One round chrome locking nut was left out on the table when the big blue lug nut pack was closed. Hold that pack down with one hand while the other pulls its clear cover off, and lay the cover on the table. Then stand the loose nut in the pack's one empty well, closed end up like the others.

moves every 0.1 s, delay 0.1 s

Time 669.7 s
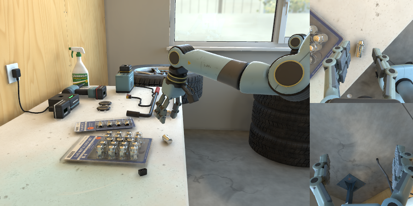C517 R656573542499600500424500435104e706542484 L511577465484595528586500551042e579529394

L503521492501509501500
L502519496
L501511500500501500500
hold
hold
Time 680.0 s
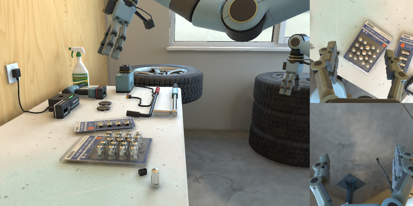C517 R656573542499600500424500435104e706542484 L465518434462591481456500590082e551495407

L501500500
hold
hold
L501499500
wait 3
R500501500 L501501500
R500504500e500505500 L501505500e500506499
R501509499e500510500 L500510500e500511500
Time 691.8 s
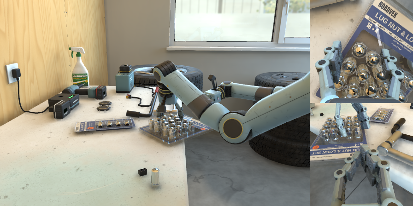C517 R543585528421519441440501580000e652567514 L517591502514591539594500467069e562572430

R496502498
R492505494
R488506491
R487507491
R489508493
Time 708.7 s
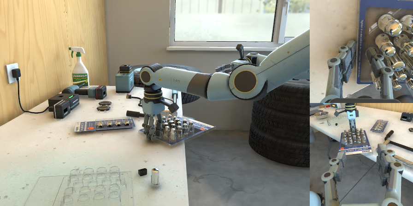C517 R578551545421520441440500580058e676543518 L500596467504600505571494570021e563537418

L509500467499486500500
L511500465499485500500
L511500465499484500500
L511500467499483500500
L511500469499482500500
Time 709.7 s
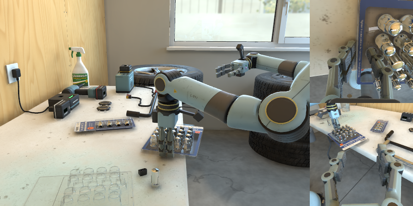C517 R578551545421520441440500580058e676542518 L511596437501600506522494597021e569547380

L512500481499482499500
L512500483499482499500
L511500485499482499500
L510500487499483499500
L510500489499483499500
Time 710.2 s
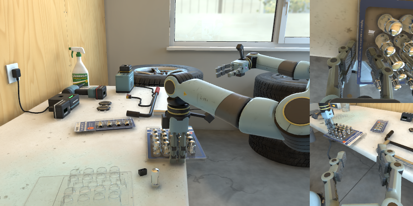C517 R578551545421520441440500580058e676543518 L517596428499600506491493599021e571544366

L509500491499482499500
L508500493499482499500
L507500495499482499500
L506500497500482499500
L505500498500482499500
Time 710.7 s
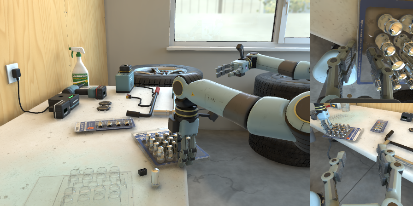C517 R578551545421520441440500580058e676543518 L521596424497600506461494592021e573542359

L504500500500483499500
L503500502500483499500
L501500504500483499500
L499500506500482499500
L497500508500482499500
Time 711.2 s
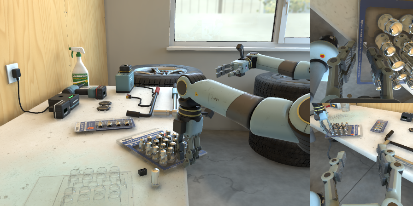C517 R578551545421520441440500580058e676543518 L523596425496600505434494575021e574543359

L495500509500482499500
L493501511500483499500
L490501513500482499500
L486501515500482499500
L482501516500482499500
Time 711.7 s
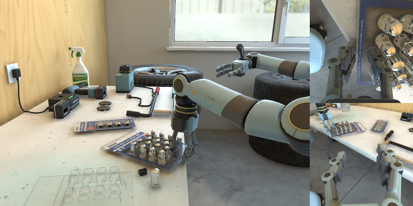C517 R578551545421520441440500580058e676543518 L520596430495600503414494551021e574547368

L477501517500483499500
L472501518501483499500
L469501516501484499500
L468501513501486499500
L470501508501489499500
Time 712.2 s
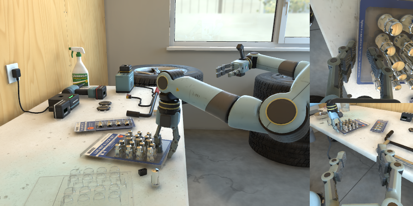C517 R578551545421520441440500580058e676543518 L507596439494600501403494522021e569548385

L474501504501491500500
L481501501501494500500
L487501500501496500500
L492501500
hold
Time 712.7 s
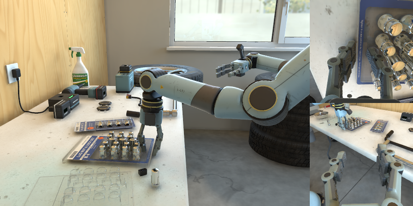C517 R578551545421520441440500580058e676543518 L495596441494600500400494508021e564543395

L499501500501499500500
hold
hold
L499501499501500499512
hold
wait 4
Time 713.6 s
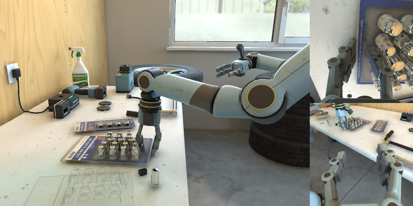C517 R578551545421520441440500580058e676543518 L495596441495600500400495507022e563543396

L500501500
hold
hold
L500497500
L501495500500499501500
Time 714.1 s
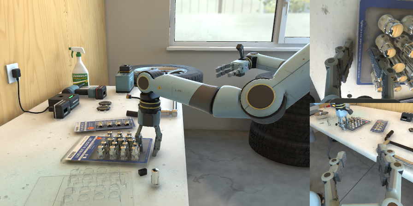C517 R578551545421520441440500580058e676543518 L495597441496600501400495507033e563543396

L501490500
L502486500
L503482500
L502476500
L501472498
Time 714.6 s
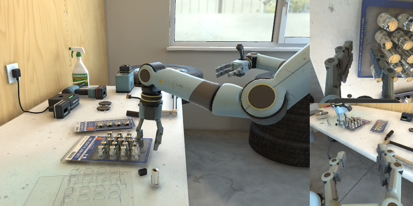C517 R578551545421520441440500580058e676543518 L495590441494600501400494506033e563542394

L501471495499501500500
L503477482497507500500
L505485464495514500500
L507492448493520500500
L508495440492523500500
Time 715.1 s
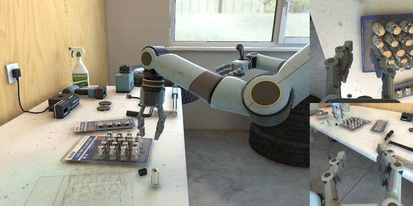C517 R578551545421520441440500580058e676543518 L497579431493600497402494520033e561539386

L508496438491525500500
L508496437491525501500
L507496445492522501500
L505496458494516500500
L503497475496510499500
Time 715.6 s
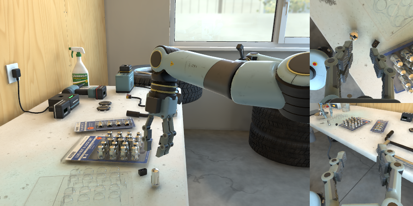C517 R578551545421519441440500580058e676542518 L501577401487598486418497558033e562524352

hold
hold
L501500499
L501503499
L501507499
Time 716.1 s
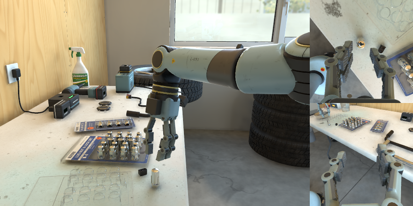C517 R578551545421520441440500580058e676543518 L501577397487598484422500563033e561515346

L500512499
L500516499
L501519499
L501519499
L501515499
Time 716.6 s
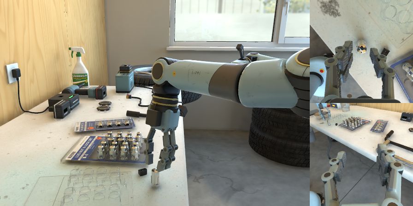C517 R578551545421520441440500580058e676543518 L502585396487598484422500562033e563521347

L500509499499500500500
L500504499
hold
hold
hold
L500499500500500500467
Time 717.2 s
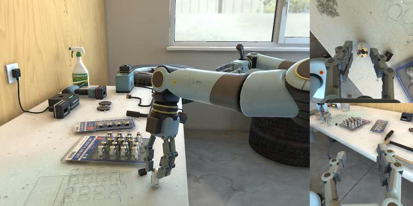C517 R578551545421520441440500580058e676543518 L502588396487598483422501562033e565525349

hold
hold
L501500500
hold
hold
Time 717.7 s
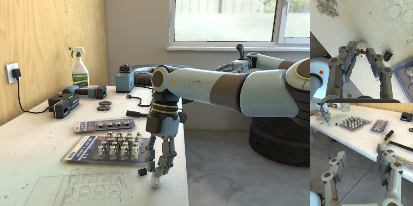C517 R578551545421520441440500580058e676543518 L502588396487598483422501562019e565525349

L500496500
L500488500
L500476500
L500463500
L498459500501499501500
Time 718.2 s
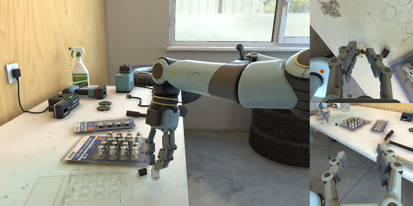C517 R578551545421520441440500580058e676543518 L502582396487598484422500563019e563521348

L493462500501496502500
L485472502502491503500
L476485506503486505500
L473495512503482506500
L475499521502480506500
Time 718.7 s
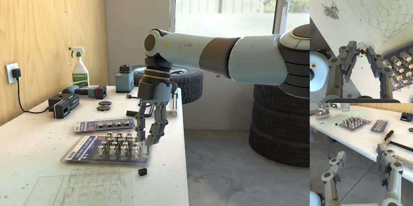C517 R578551545421520441440500580058e676543518 L494567398485598485414494550019e559513348

L481500533502480504500
L488500546501480502500
L496500556500482500500
L503499563500485499500
L508500562499489498500
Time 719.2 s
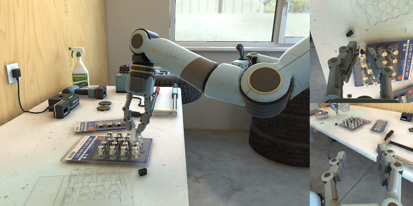C517 R578551545421520442440500580058e676543518 L487567419488598482402491518019e556532380

L510503558499492498500
L510510545499494498500
L506519527
L503523511500499500500
L501520503
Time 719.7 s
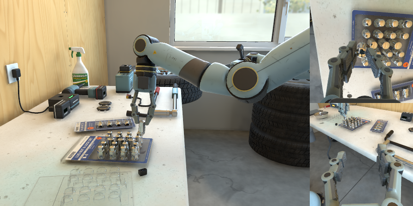C517 R578551545421520441440500580058e676543518 L490573441494598480400495507019e558534408

L501512500
L501505500
hold
hold
hold
L500502499
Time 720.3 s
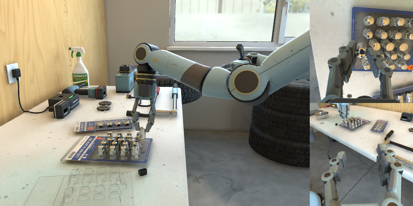C517 R578551545421520441440500580058e676543518 L491578442493598480400494507019e559536409

L500505499
L500510500
L500512500500500501500
L501513500
L501512500
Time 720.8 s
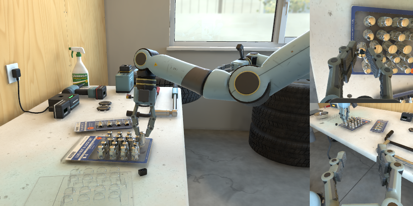C517 R578551545421520441440500580058e676543518 L490582442493598480400494506019e560536409

L501510500
L500508500
L500506500
L501504500
hold
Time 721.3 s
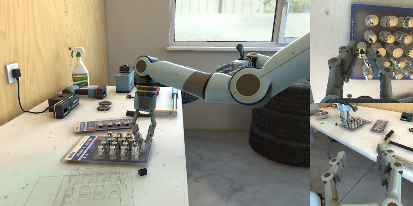C517 R578551545421520441440500580058e676543518 L491587442493598480400494506019e561538409

L500500500
hold
hold
L500500499500500500510
L500500499500500500506
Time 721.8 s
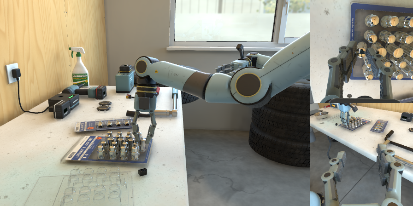C517 R578551545421520441440500580058e676543518 L491587442493598480400494506019e561538409

hold
hold
hold
L501497500
L501493500
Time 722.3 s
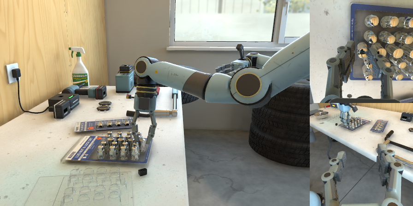C517 R578551545421520441440500580058e676543518 L491587442493598480400494506025e561538409

L500488500
L499484500
L497479501
L494474503
L489467505
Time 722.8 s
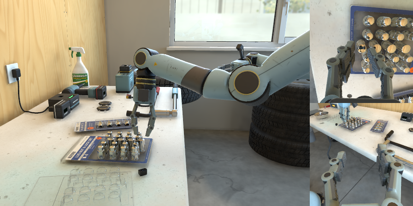C517 R578551545421520441440500580058e676543518 L490580442493598480400494507025e559536409

L485465505
L486469505
L491478503
L496489502
hold
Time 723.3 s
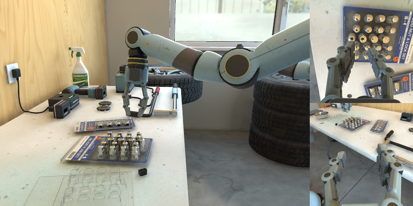C517 R578551545421520441440500580058e676543518 L484565444493598480400494506025e554526415

L500500500
hold
hold
hold
hold
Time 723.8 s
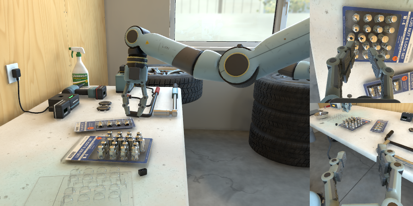C517 R578551545421520441440500580058e676543518 L483565445493598480400494507025e554526415

hold
hold
hold
hold
hold
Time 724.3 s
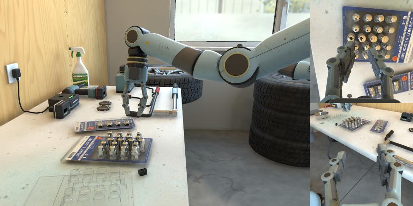C517 R578551545421520441440500580058e676543518 L483565445493598480400494507025e554526415

done
